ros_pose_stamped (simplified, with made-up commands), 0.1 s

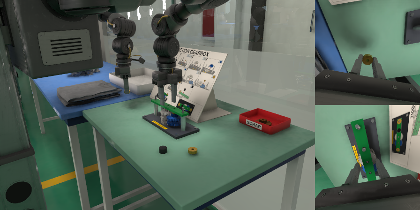R 447 -44 903, 0 0 -100, 100 -9 0, 45. L 422 234 893, 0 0 -100, -49 -87 0, 28. Base. Camera -143 -775 1220, 56 76 -33, 80 -60 -5
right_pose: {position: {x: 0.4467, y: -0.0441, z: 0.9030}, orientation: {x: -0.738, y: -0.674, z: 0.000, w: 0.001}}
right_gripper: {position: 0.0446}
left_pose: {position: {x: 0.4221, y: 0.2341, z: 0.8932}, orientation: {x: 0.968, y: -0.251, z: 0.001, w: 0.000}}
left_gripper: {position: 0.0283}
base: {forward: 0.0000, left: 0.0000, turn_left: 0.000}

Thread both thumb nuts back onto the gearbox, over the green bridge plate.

right_pose: {position: {x: 0.4367, y: -0.0692, z: 0.9249}, orientation: {x: -0.738, y: -0.674, z: 0.000, w: 0.000}}
left_pose: {position: {x: 0.4215, y: 0.2341, z: 0.8936}, orientation: {x: 0.968, y: -0.251, z: 0.001, w: 0.000}}
left_gripper: {position: 0.0000}
base: {forward: 0.0002, left: 0.0000, turn_left: 0.000}
